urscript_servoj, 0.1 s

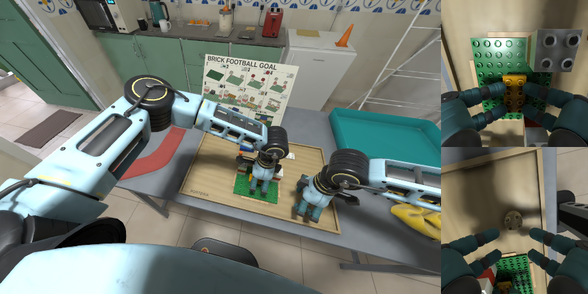R joints 109 62 -126 134 -97 70 81, 342 -208 47, 0 0 -100, -98 19 0, 39, tips 19 -28 112, 19 28 112, -19 27 112, -19 -27 112. L joints 94 4 -109 92 -87 71 86, 390 -59 32, 0 0 -100, 100 -1 0, 20, tips 18 18 108, 19 -18 108, -19 -18 108, -19 18 108. Torso joints 655. Base. Camera 125 17 548, 59 15 -79, 24 -97 0
servoj([1.8962, 1.0737, -2.1964, 2.3310, -1.6930, 1.2205, 1.4191]) # right
rq_move(166) # right
set_thumb([0.019, -0.028, 0.112]) # right
set_index([0.019, 0.028, 0.112]) # right
set_middle([-0.019, 0.027, 0.112]) # right
set_ring([-0.019, -0.027, 0.112]) # right
servoj([1.6336, 0.0680, -1.9073, 1.6044, -1.5133, 1.2330, 1.5017]) # left
rq_move(209) # left
set_thumb([0.018, 0.018, 0.108]) # left
set_index([0.019, -0.018, 0.108]) # left
set_middle([-0.019, -0.018, 0.108]) # left
set_ring([-0.019, 0.018, 0.108]) # left
set_torso([0.655])
set_base([0.000, 0.000, 0.0000])

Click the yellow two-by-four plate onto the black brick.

servoj([1.8962, 1.0741, -2.1962, 2.3275, -1.6903, 1.2203, 1.4144]) # right
servoj([1.6139, 0.0613, -1.9226, 1.5916, -1.5287, 1.2144, 1.5002]) # left
rq_move(243) # left
set_thumb([0.018, 0.016, 0.107]) # left
set_index([0.019, -0.014, 0.106]) # left
set_middle([-0.019, -0.014, 0.106]) # left
set_ring([-0.019, 0.012, 0.105]) # left
set_base([0.000, 0.000, -0.0001])
